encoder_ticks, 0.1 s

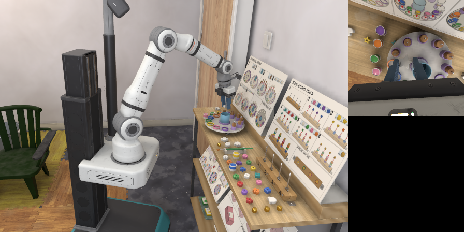R joints -40 18 99 0 49 -1, 509 373 109, 15 13 -98, 65 -76 0, 31. Torso joints 290. Base. Camera 473 -1038 655, -16 90 -41, 98 18 2
1597,2258,3179,2050,2606,2037,31,290,0,0,2048

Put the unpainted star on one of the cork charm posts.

1567,2279,3165,2037,2592,2103,26,290,0,0,2048
